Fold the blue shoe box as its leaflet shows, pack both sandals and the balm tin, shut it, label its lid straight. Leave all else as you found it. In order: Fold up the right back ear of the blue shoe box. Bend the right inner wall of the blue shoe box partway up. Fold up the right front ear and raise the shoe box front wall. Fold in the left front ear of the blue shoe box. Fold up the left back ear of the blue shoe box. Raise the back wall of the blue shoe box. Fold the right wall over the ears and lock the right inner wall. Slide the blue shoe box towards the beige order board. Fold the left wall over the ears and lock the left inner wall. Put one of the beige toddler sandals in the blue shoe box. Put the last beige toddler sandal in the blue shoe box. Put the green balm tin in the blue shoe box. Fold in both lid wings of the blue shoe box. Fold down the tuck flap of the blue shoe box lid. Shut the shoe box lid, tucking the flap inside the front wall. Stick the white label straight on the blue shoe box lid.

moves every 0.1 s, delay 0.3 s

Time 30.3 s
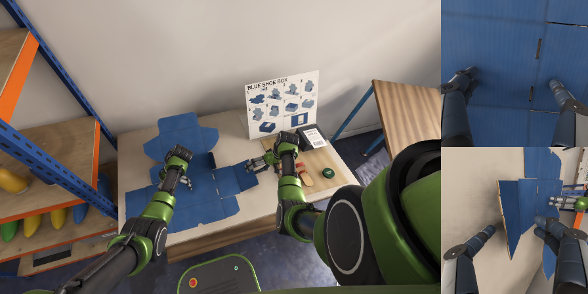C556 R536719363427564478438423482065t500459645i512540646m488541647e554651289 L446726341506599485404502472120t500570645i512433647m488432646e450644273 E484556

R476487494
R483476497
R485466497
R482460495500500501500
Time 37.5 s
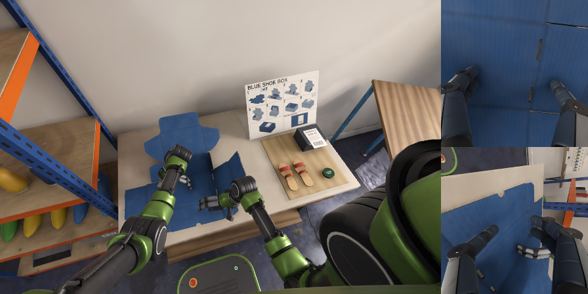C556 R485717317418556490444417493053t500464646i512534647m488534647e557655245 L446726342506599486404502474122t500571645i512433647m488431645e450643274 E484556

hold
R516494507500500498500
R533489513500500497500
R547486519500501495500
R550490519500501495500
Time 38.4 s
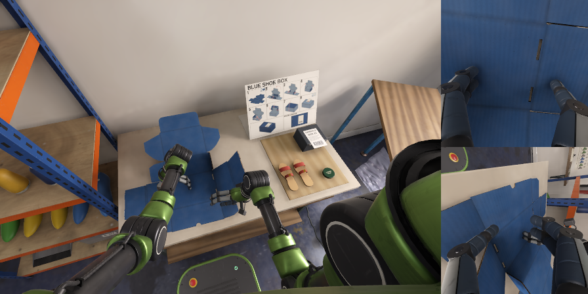C556 R499713322421560491440420493053t500464646i512534647m488534647e554655244 L445726342506599486404502474122t500571645i512433647m488431645e450644274 E484556

R533507512500499497500
hold
hold
R500501501
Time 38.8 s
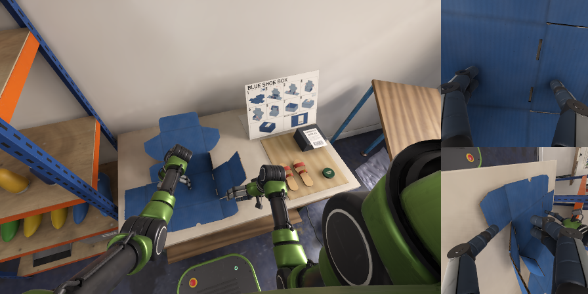C556 R516715328423563490437423491053t500464646i512534647m488534647e551655247 L445726342506599486404502474122t500571645i512433647m488431645e450643274 E484556

hold
R499501501
R498508501
R495516500
R492516499
R489512498
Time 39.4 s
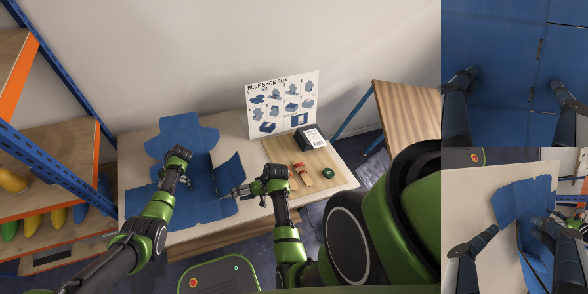C556 R519716329424564490436423491053t500464646i512534647m488534647e550655248 L446726342506599486404502474122t500571645i512433647m488431645e450643274 E484556

R489505498
R489502498
R491499499
R493497499500500501500
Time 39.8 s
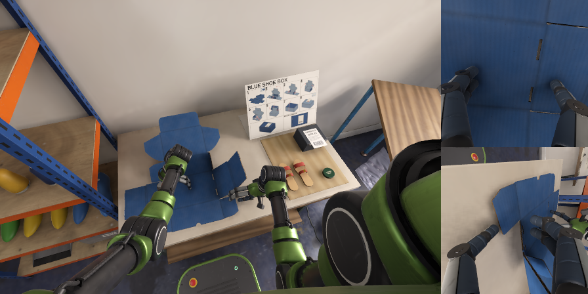C556 R517720329424564490436423491053t500464646i512534647m488534647e550655249 L445726342506599486404502474122t500571645i512433647m488431645e450644274 E484556

R494494499500500502500
R493490499500500504500t500503500
R492486499499500505500t500505500
R490484498499500506500t500506500
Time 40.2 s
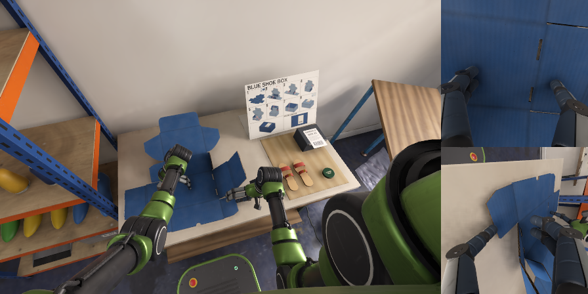C556 R514720328424565490436424491055t500462646i512534647m488534647e551655248 L445726342506599486404502474122t500571645i512433647m488431645e450644274 E484556

R486482497498500507500t500507500
R483481496499500508500t500508500
R477481495t500508500
R472483494t500507500
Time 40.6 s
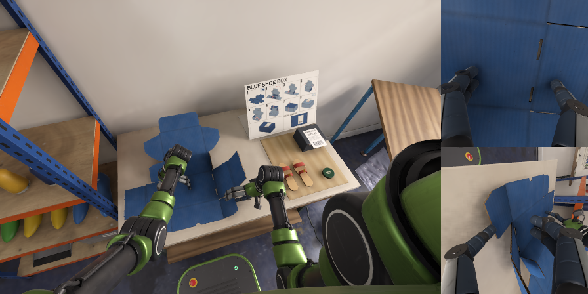C556 R513716328422562490439421491057t500460646i512534647m488534647e550655247 L445726342506599486404502474122t500572645i512433647m488432645e449644274 E484556

R468486493
R469487493t500501500
R468491493
R467497493499500501500t500499500
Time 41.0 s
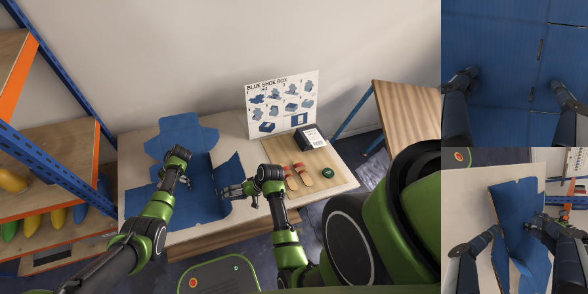C556 R507709326419557490443418492049t500468645i512534647m488534647e551655246 L445726342506599486404502474122t500572645i512433647m488432645e449644274 E484556

R466504493
R466511493t500498500
R470517493
R474521494
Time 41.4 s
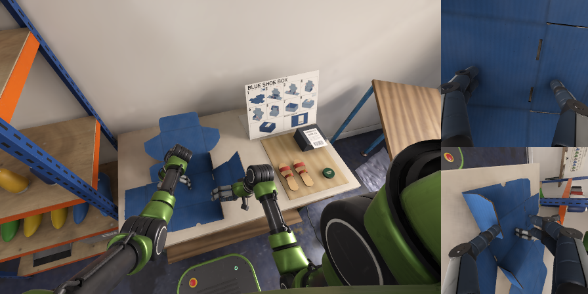C556 R497705323418557489444418492050t500468645i512534647m488534647e554655245 L446726342506599486404502474122t500571645i512433647m488431645e450643274 E484556

R480524496t500499501
R485524498
R491520499t500499500
R495514500t500499500
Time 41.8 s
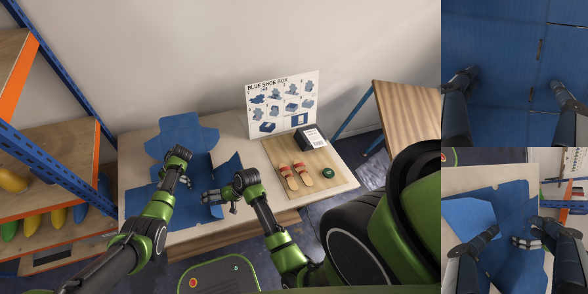C556 R486710321418556489444417492051t500466645i512534647m488534647e555655247 L446726342506599486404502474122t500571645i512433647m488431645e450644274 E484556

hold
hold
R499502501
Rt500498500
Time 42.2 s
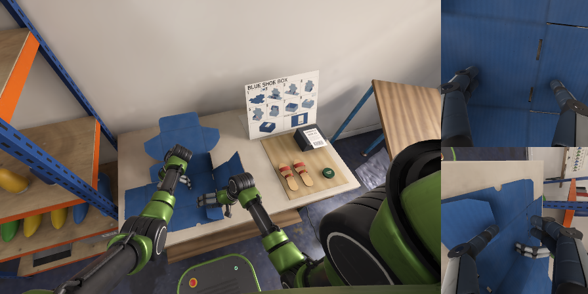C556 R483717320418556489444417492052t500465646i512534647m488534647e555655249 L446726342506599486404502474122t500571645i512433647m488431645e450644274 E484556

hold
hold
hold
R506488496500502500500t500505500i500495500m500495500
